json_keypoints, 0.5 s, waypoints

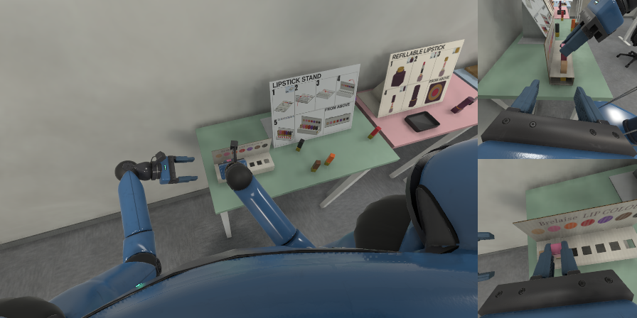R 489 -78 101, 67 1 -75, 2 -100 0, 18. L 503 70 97, 7 -89 -45, -98 1 -17, 69. Base. Camera 96 -17 797, 50 -13 -86, -24 -97 0
{"right": {"points": [409.5, -79.1, 190.8, 489.0, -58.7, 101.3, 489.8, -96.6, 101.3]}, "left": {"points": [495.3, 177.1, 150.3, 459.6, 70.6, 88.9, 547.3, 69.5, 104.3]}, "base": [0.0, 0.0, 0.000]}

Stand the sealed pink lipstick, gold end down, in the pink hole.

{"right": {"points": [409.1, -79.1, 162.9, 488.7, -62.2, 73.3, 489.3, -93.2, 73.4]}, "base": [0.0, 0.1, 0.000]}
